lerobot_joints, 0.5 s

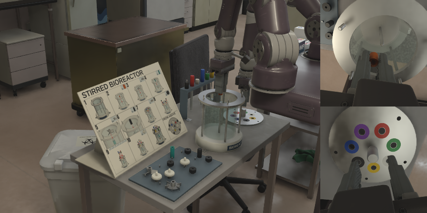R joints 16 50 32 94 -1 5 -33, 389 -285 80, 0 0 -100, 30 -95 0, 45. L joints -34 26 23 110 -2 21 35, 345 -1 233, 0 1 -100, -1 -100 -1, 14. Torso joints 835. Base. Camera -407 1241 782, 59 -70 -40, -76 -65 0
{"right_j1.pos": 16.1, "right_j2.pos": 49.8, "right_j3.pos": 31.5, "right_j4.pos": 93.8, "right_j5.pos": -1.3, "right_j6.pos": 5.0, "right_j7.pos": -32.5, "right_grip.pos": 47, "left_j1.pos": -34.1, "left_j2.pos": 26.3, "left_j3.pos": 23.1, "left_j4.pos": 110.0, "left_j5.pos": -1.6, "left_j6.pos": 20.8, "left_j7.pos": 35.0, "left_grip.pos": 15, "t1.pos": 835.3, "forward.pos": 0.0, "left.pos": 0.0, "turn_left.pos": 0.0}

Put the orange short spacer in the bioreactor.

{"right_j1.pos": 16.2, "right_j2.pos": 49.8, "right_j3.pos": 31.5, "right_j4.pos": 93.8, "right_j5.pos": -1.0, "right_j6.pos": 5.0, "right_j7.pos": -32.8, "right_grip.pos": 47, "left_j1.pos": -35.9, "left_j2.pos": 30.3, "left_j3.pos": 23.2, "left_j4.pos": 106.1, "left_j5.pos": -0.5, "left_j6.pos": 20.2, "left_j7.pos": 35.9, "left_grip.pos": 9, "t1.pos": 835.3, "forward.pos": 0.0, "left.pos": 0.1, "turn_left.pos": 0.0}
